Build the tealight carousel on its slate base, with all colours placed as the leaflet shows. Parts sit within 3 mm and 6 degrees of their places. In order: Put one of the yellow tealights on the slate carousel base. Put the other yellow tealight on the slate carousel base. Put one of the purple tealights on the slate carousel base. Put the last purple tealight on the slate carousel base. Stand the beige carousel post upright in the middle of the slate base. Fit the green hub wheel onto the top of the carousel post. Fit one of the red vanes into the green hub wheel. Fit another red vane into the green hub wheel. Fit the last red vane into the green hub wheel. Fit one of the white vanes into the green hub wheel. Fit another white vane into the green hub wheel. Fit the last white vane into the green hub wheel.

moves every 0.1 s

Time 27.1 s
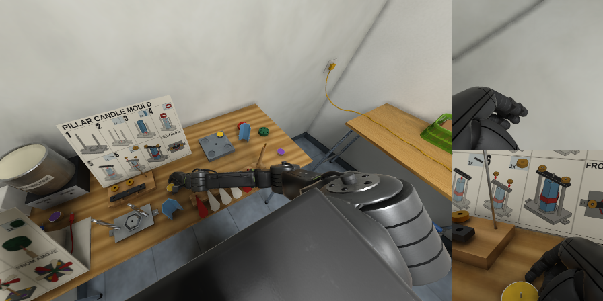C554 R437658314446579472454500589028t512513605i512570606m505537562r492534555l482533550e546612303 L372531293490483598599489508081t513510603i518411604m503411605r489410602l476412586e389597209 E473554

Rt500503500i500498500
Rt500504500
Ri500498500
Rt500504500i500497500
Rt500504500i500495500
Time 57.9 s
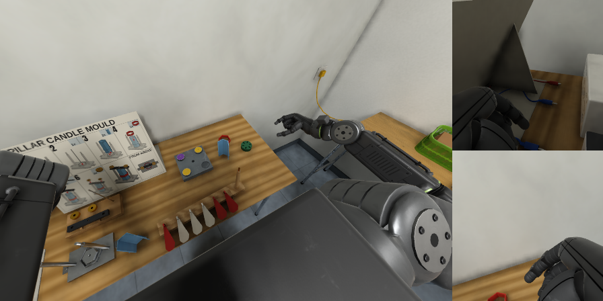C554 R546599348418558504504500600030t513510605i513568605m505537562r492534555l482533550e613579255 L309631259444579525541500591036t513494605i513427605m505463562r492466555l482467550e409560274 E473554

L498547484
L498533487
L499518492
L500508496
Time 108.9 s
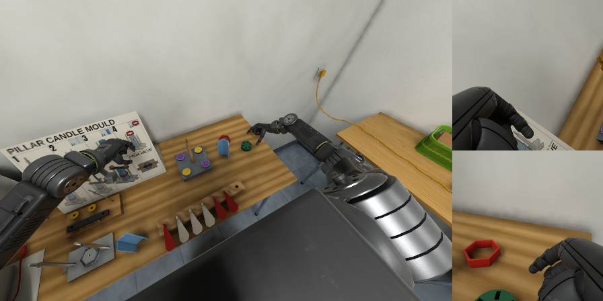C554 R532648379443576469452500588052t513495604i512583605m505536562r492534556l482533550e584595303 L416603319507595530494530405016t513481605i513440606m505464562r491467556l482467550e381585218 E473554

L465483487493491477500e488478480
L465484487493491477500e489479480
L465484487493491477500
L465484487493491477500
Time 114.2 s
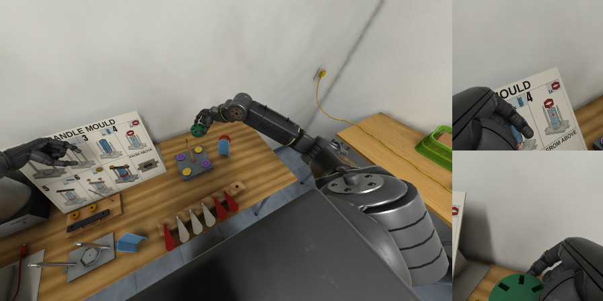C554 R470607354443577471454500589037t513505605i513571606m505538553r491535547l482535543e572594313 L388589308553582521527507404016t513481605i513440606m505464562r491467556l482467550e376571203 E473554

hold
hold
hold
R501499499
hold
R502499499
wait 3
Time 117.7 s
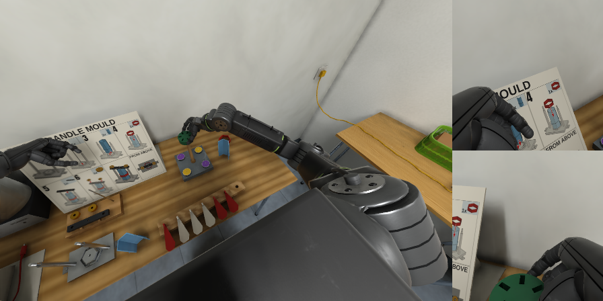C554 R458611348442576471455500589037t513505604i512571605m505538553r491536547l482535543e562599313 L388589308553582521527507404016t513481605i513440606m505464562r491467556l482467550e376571203 E473554

R501506499
R501505499
R501503499t500507500i501493500
Rt500501500i501500500
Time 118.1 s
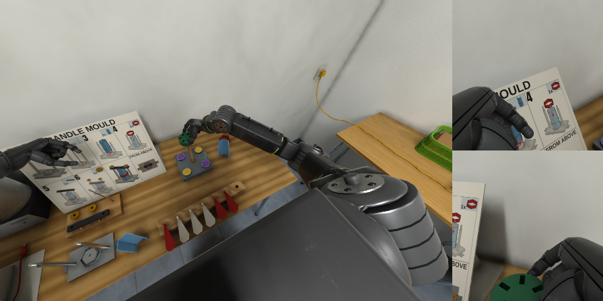C554 R458613348442576471455500589037t513505604i512571605m505538553r491536547l482535543e562599312 L388589308553582521527507404016t513481605i513440606m505464562r491467556l482467550e376571203 E473554

Rt500499500i500501500
Rt500498500i500502500
Rt500498500
Rt500497500i500502500
Rt500496500i500506500m500499504r500499503l500499503
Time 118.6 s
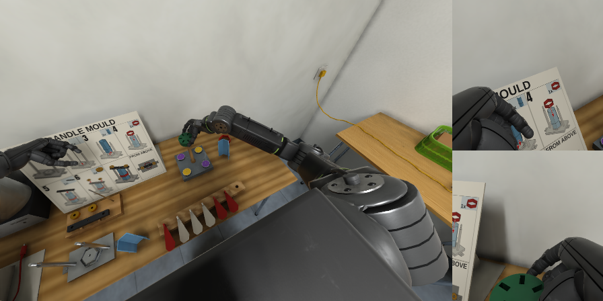C554 R458614348442576471455500589042t513502604i512575605m505538553r491536547l482535543e562600312 L388589308553582521527507404016t513481605i513440606m505464562r491467556l482467550e376571203 E473554

Rt500497500i500505500m500500505
Rm500500506r500498506l500499505
Rm500500505
Rm500499504r500500503
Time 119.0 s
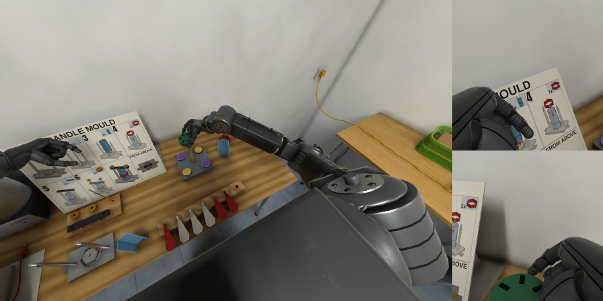C554 R458613348442576471455500589046t513499604i512579605m505537560r491534553l482534548e562600312 L388589308553582521527507404016t513481605i513440606m505464562r491467556l482467550e376571203 E473554

Rm500499503r500500502l500500501
Rm500500502r500500502l500500501
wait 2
R504496500r500500501l501500501
R507492501t499503500i500497500l501499501
R514485502500499500500t499509500i500491500
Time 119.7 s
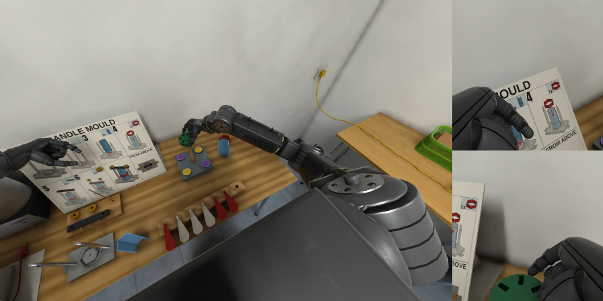C554 R458613348442576471455500589045t513500604i512578605m505537562r491534555l482533550e563599313 L388589308553582521527507404016t513481605i513440606m505464562r491467556l482467550e376571203 E473554

R521480499501496499500t500512500i500488500
R525483490505491498500t500511500i500488500
R525489478508484498500t500510500i500488500
R521497471510480497500t500509500i500488500
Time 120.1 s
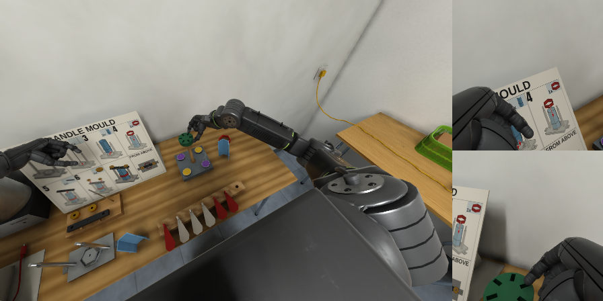C554 R465608346445578470448497585025t512512604i512564605m505537562r492534556l482533550e570595313 L388589308554582521527507404016t513481605i513440606m505464562r491467556l482467550e376571203 E473554

R518502469511477497500t500509500i500492500
R515505469511477496500t500509500i500495500
R514506470511476497500t501501499i501496499
R513507469511476496500t501505499i502490498m500500498r500500498l500500499
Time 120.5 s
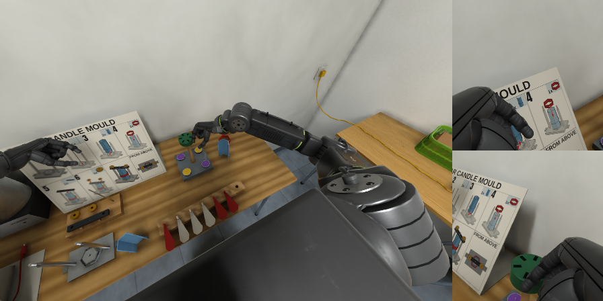C554 R471609336457584468428489569012t512522604i513555605m505537562r492534556l482533550e577591312 L388589308553582521527507404016t513481605i513440606m505464562r491467556l482467550e375571203 E473554

R513507469511476497500t500503500i500499500m500500501r501500500l500500501
R512508468511477496500t500503500i500499500m500500501r501500500l501500500
R512508468511477497500t500499501i499504501m500500501r500500501l500500501
R511509469512477496500t500501500i499500500
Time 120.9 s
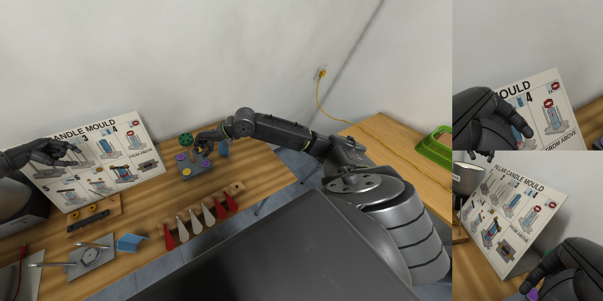C554 R475611326468590469412485546008t513524604i513552605m505537563r492534555l482533550e581588311 L388589308553582521527507404016t513481605i513440606m505464562r491467556l482467550e375571203 E473554

R511510469512477496500t500505499i500495499m500500499r499500499l500500499
R511511470511477496500t500501500i500501500m499500500r499500500l501500500
R511513470511477496500m499500500l501500500
R511515471511477497500m500500501r500500501
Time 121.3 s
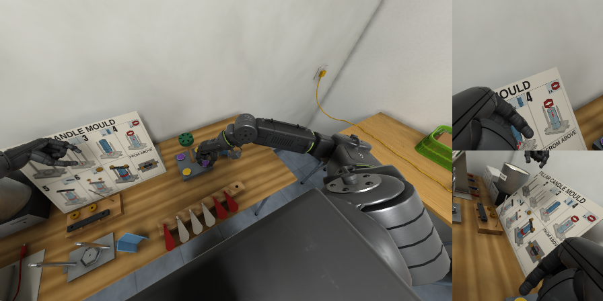C554 R479615317480595475403485520006t513526604i513552605m505537562r491534555l482533550e583587311 L388589308553582521527507404016t513481605i513440606m505464562r491467556l482467550e375571203 E473554

R510517472511477497500
R510518473511477496500
R509520474511477496500
R508523476511477496500
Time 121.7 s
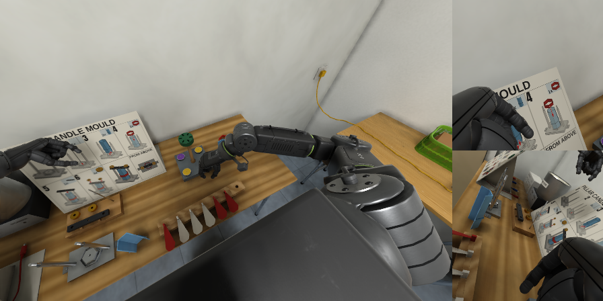C554 R482622308489598483401488492008t513525604i513554605m505537563r491534556l483533550e583588310 L388589308553582521527507404016t513481605i513440606m505464562r491467556l482467550e375571203 E473554

R507525478511477496500m500500499
R507527481512477496500
R506529484512477497500
R505533487511479497500
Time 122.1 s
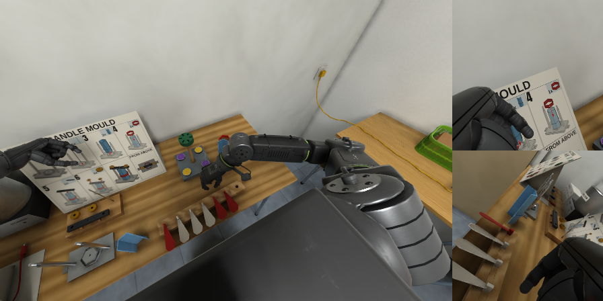C554 R484630302496600495406494466008t513525604i513554605m505537562r491534556l483533550e581590310 L388589309553582521527507404016t513481605i513440606m505464562r491467556l482467550e375571203 E473554

R503535490509482497500
R502530493506488498500
R502521497
R502511498
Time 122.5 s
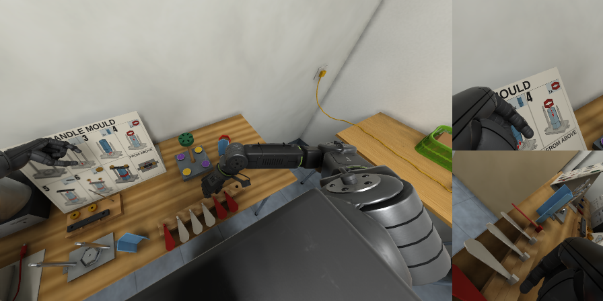C554 R485641300499600502413500450008t513525604i513554605m505537562r491534556l483533550e579593309 L388589308553582521527507404016t513481605i513440606m505464562r491467556l482467550e376571203 E473554

hold
hold
hold
hold
R500506501
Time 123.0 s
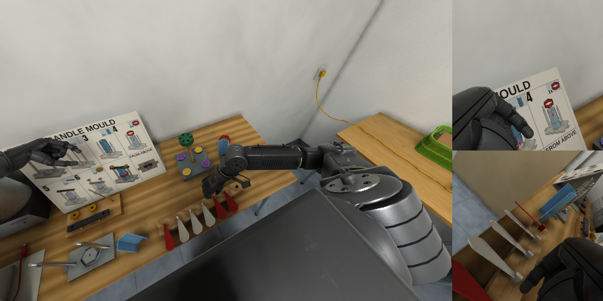C554 R485642300499600503413500450008t513525604i513554605m505537562r491534556l483533550e579594309 L388589308553582521527507404016t513481605i513440606m505464562r491467556l482467550e375571204 E473554

R500512502
R500521502
R501525502t500503500i500499500
R501523501t500505500i500497500
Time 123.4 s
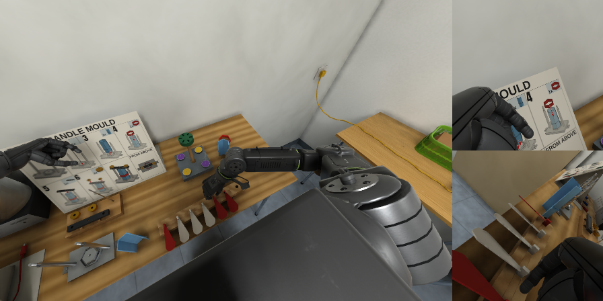C554 R485647301499600502413500450008t513525604i513554605m505537562r491534556l483533550e578595308 L388589309553582521527507404016t513481605i513440606m505464562r491467556l482467550e375571203 E473554

R501517501
R501509500t500505500i500496500
Rt500504500i500496500
Rt499504500i500496500
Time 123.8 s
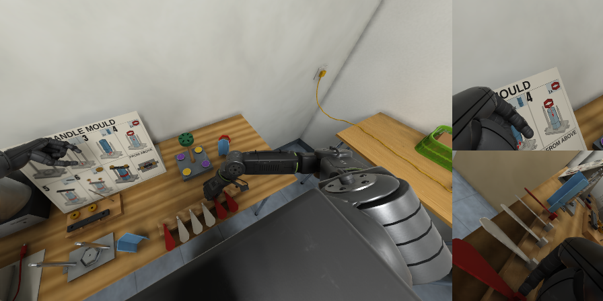C554 R485652301499600503413500450000t513531605i513550605m505537562r491534556l483533550e578597307 L388589309553582521527507404016t513481605i513440606m505464562r491467556l482467550e375571203 E473554

Rt500504500i501496500
Rt500505500i501496500
Rt500503499i500497499
Rt501506497i501494497m500500498r500500498l500500498
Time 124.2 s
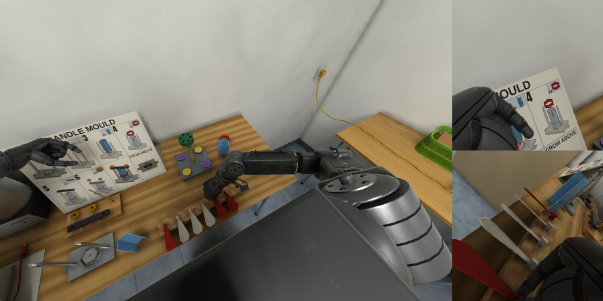C554 R485652301499600503413500450000t513533605i514548606m505537562r491534556l483533550e578597307 L388589309553582521527507404016t513481605i513440606m505464562r491467556l482467550e375571204 E473554

Rm500500497
Rt501508498i501492498r500500497
Rm500500497l501500498
Rr500500498
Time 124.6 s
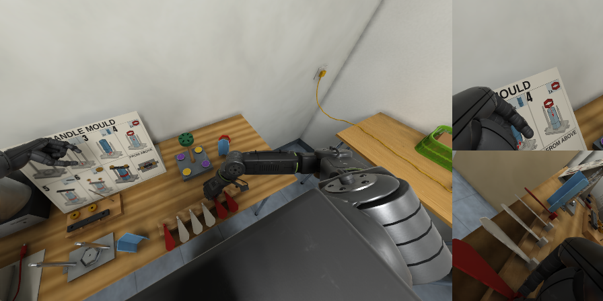C554 R485652301499600503413500450000t513533605i513547606m505537559r492534553l482533548e578597307 L388589309553582521527507404016t513481605i513440606m505464562r491467556l482467550e375571203 E473554

R501497499m500500497r500500498l501500498
R501493499
R501487499t501508497m500500498r500500498l500500498
R501482499
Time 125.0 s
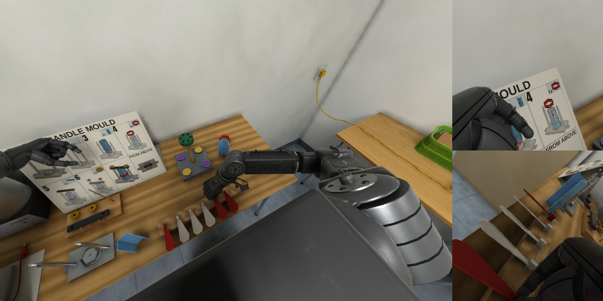C554 R485650301499600503413500450000t513533605i513547606m505537556r492533551l483533546e578596307 L388589308553582521527507404016t513481605i513440606m505464562r491467556l482467550e375571203 E473554

R501479499
R500473501499502500500
R499464503499505500500
R497459505498510500500
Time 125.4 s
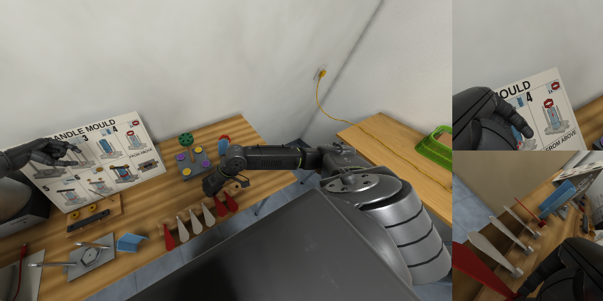C554 R485642301499600502412500452000t513534605i513547606m505537556r492533550l482533545e579594309 L388589308553582521527507404016t513481605i513440606m505464562r491467556l482467550e375571204 E473554

R496460506498516501500
R495465508497521502500
R494469510496525502500
R493472512496526502500
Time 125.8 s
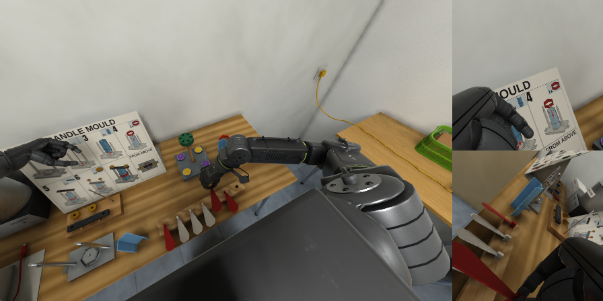C554 R483630304498600500404498471000t513534605i513547606m505537556r492533550l482533545e580591310 L388589308554582521527507404016t513481605i513440606m505464562r491467556l482467550e375571204 E473554

R492473513496526502500
R491475515496525502500
R490476516496525502500
R489477517496525502500
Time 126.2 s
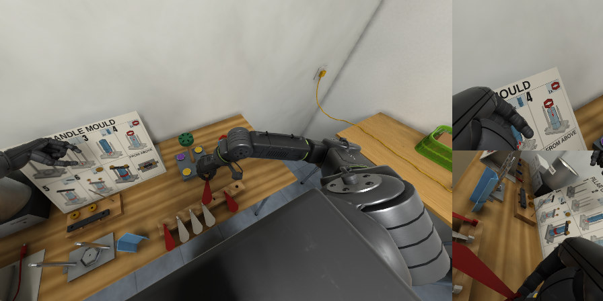C554 R480621309495600496400495500000t513534605i513547606m505537556r492533550l482533545e579591311 L388589309553582521527507404016t513481605i513440606m505464562r491467556l482467550e375571203 E473554

R488479518497525502500
R488480519497526502500
R487481520497526502500e483500511
R487482520496526502500e483491516
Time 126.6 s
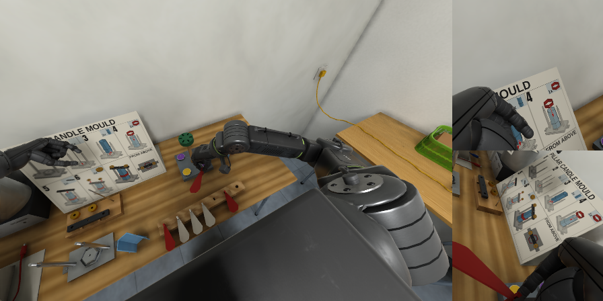C554 R476615315492599494405494529000t513534605i513547606m505537556r492533550l482533545e574593313 L388589308553582521527507404016t513481605i513440606m505464562r491467556l482467550e375571203 E473554

R486483521496525501500e483484521
R486484521496525502500e482481521 L501499499
R486485522497525502500e481480521
R486485522497526502500e480480520
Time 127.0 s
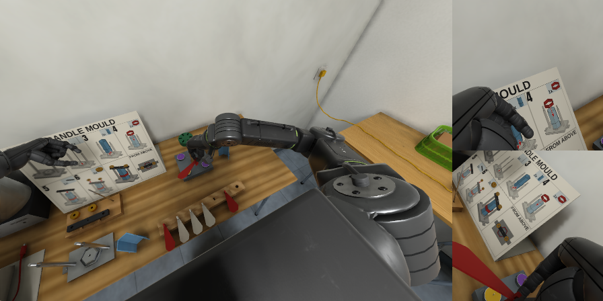C554 R471609322488599492417495555000t513534605i513547606m505537556r492533550l482533545e569587319 L388589308553582521527507404016t513481605i513440606m505464562r491467556l482467550e375571203 E473554

R486486522497526502500e478479519
R486486522497525502500e477477519
R486486522497525502500e478474519
R486486522497525502500e476467520
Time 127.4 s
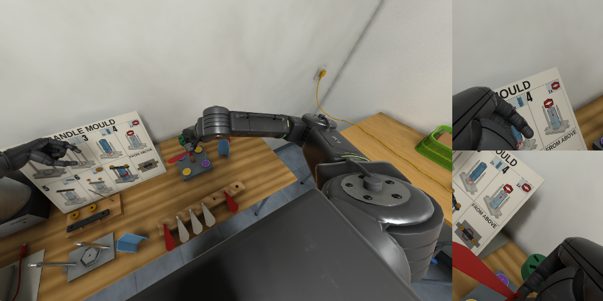C554 R466605329484598492436496577000t513534605i513547606m505537556r492533550l482533545e562580326 L388589308553582521527507404016t513481605i513440606m505464562r491467556l482467550e375571203 E473554

R485486522496525501500e475457521
R485487523496526501500e473451520
R485487523496526501500e473445518
R485487525497524502500e472449513
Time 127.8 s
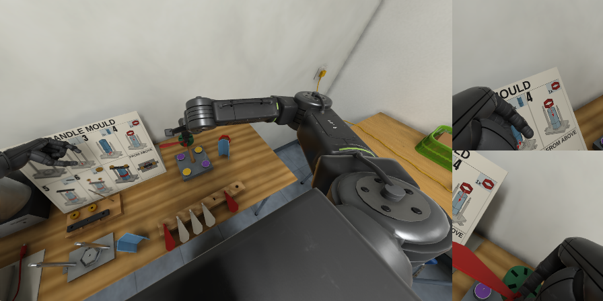C554 R460601337480598492461499592000t513534605i513547606m505537556r492533550l482533545e553565332 L388589308553582521527507404016t513481605i513440606m505464562r491467556l482467550e376571203 E473554

R484487527498521502500e473454509
R485489524498516501500e475466505
R489494518e482476503
R494498511e490487501 Le500500502
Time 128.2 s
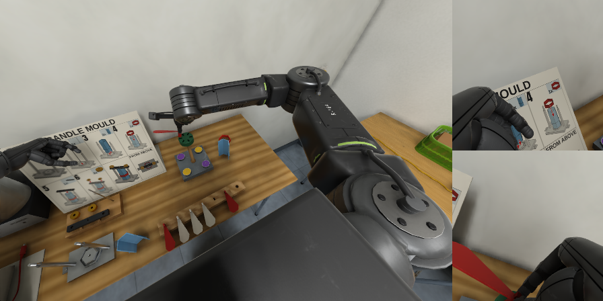C554 R455598345478597494480502598000t513534605i513547606m505537556r492533550l482533545e546552334 L388589308553582521527507404016t513481605i513440606m505464562r491467556l482467550e376571203 E473554

hold
hold
hold
hold
